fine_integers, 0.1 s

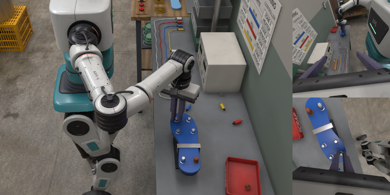R 365 -340 96, 0 -1 -100, -84 54 0, 14. L 318 174 362, 18 -73 -66, -98 -14 -11, 128. Base. Camera 185 -1132 956, 6 73 -69, 100 -8 0
36500,-34010,9626,15075,-27504,93,1414,31808,17430,36160,18465,-16915,9475,12800,0,0,0

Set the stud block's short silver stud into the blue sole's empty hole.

36506,-33919,9676,15133,-27527,6,9,31782,17482,36165,18460,-16912,9484,12800,-2,0,0
